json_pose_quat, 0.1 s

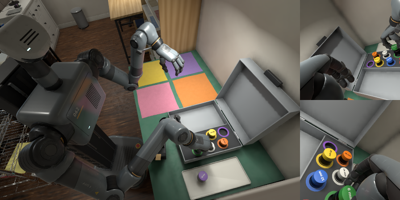R 601 -51 867, 0 0 -100, 100 7 0, 28, tips 17 24 123, 25 68 125, 6 69 125, -13 42 57. L 462 257 1059, 16 -7 -98, -89 42 -17, 48, tips 16 -15 123, 26 -79 125, 6 -80 125, -15 -79 121. Base. Camera 495 -309 1599, -18 57 -80, 98 13 -13
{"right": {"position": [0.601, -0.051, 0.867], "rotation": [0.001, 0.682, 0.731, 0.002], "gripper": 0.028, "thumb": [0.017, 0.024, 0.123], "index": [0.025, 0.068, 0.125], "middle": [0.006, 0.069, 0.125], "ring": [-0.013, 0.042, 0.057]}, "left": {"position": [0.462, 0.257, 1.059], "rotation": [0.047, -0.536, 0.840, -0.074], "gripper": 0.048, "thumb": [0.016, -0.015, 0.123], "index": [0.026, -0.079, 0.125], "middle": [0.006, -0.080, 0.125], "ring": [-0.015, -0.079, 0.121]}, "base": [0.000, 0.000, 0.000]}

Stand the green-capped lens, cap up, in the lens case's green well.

{"right": {"position": [0.601, -0.051, 0.860], "rotation": [0.000, 0.683, 0.731, 0.002], "gripper": 0.013, "thumb": [0.018, 0.035, 0.121], "index": [0.026, 0.063, 0.124], "middle": [0.006, 0.062, 0.123]}, "left": {"position": [0.461, 0.257, 1.059], "middle": [0.006, -0.079, 0.125]}}
